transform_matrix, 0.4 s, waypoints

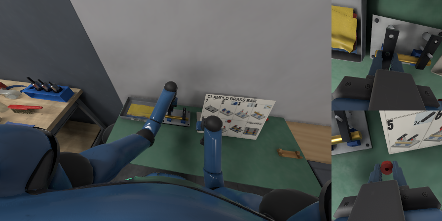R 456 -165 968, 36 0 -93, 0 -100 0, 28. L 589 53 948, 1 0 -100, 0 -100 0, 23. Base. Head 9 54. Camera 103 11 1621, 57 9 -81, 15 -99 0
right matrix: 0.934 0.001 0.358 0.456 0.002 -1.000 -0.002 -0.165 0.358 0.003 -0.934 0.968; gripper: 0.028
left matrix: 1.000 -0.003 0.010 0.589 -0.003 -1.000 -0.001 0.053 0.010 0.001 -1.000 0.948; gripper: 0.023
base: 0.000 0.000 0.000
head: 0.150 0.950

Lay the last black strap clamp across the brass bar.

right matrix: 0.934 0.001 0.358 0.455 0.002 -1.000 -0.002 -0.165 0.358 0.003 -0.934 0.968; gripper: 0.000
left matrix: 1.000 -0.003 0.002 0.589 -0.003 -1.000 -0.002 0.052 0.002 0.002 -1.000 0.948; gripper: 0.000
